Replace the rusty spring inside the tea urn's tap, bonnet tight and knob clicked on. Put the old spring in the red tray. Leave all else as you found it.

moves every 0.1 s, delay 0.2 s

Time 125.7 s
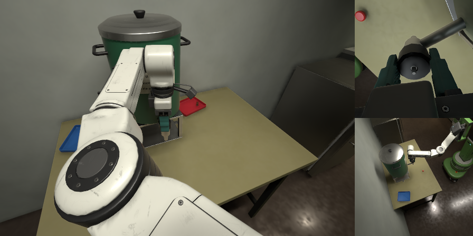C540 R489599358500600500517500598043e482546276 E480540

R500500501500552500500
R500500501500552500500e500497500
R500500501500552500500
R500500501500552500500
R501500501500553500500e500497500
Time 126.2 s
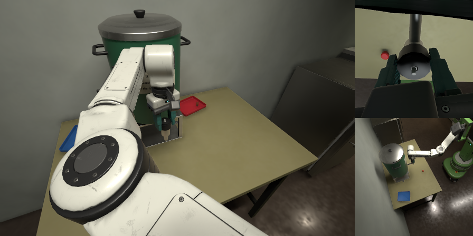C540 R489599357500600500591500541043e481544276 E480540

R501500501500553500500
R501500501500552499500
R501500501500552499500e500496500
R501500501500552500500
R501500501500552500500
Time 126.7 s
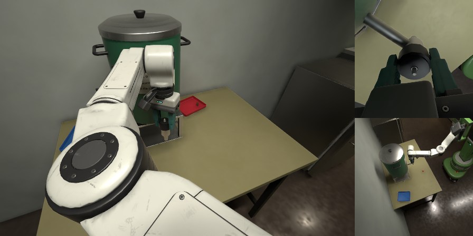C540 R489599357500600500585500447043e481543275 E480540

R501500501500552500500
R501500500500551500500e500496502
R501500500500542500500
R501500500500529500500
R502500500500516500500
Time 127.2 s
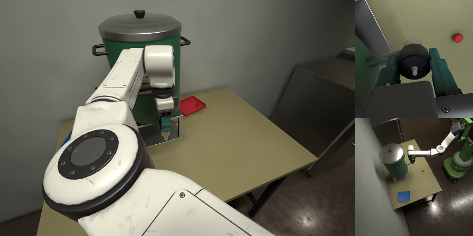C540 R489599358500600500506500400043e481541275 E480540

hold
hold
R500500500
hold
hold
hold
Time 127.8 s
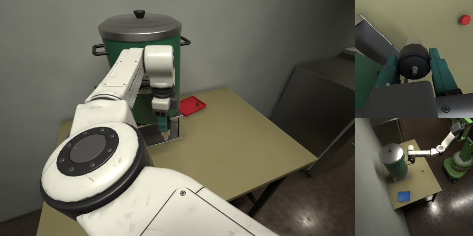C540 R489599358500600500485500401043e481541275 E480540

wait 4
R500500500500500500510
R500500500500499500500
R501500500500498500500
R501500500500497500500
R501500500500496500500
R500500500500492500500
R500499500500488500500
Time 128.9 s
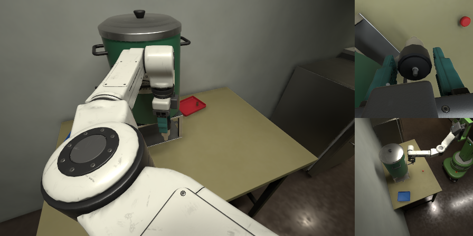C540 R489600358500600500489500401053e481542275 E480540

R500499499500480500500
R500499499500471500500
R500500500500460500500e500500500
R500500500500452500500
R500500500500449500500
